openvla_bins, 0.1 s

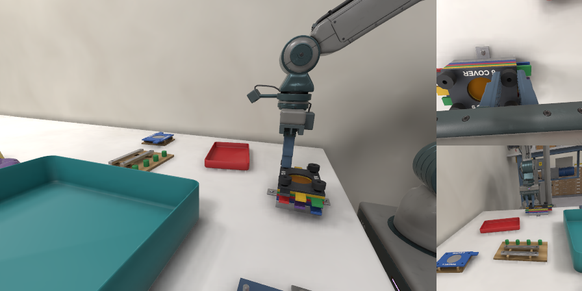R 160 34 487, -1 96 28, 29 -26 92, 22. Base. Camera 231, 2 -96 -28

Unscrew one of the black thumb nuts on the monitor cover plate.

128 128 128 128 89 116 38 128 128 128
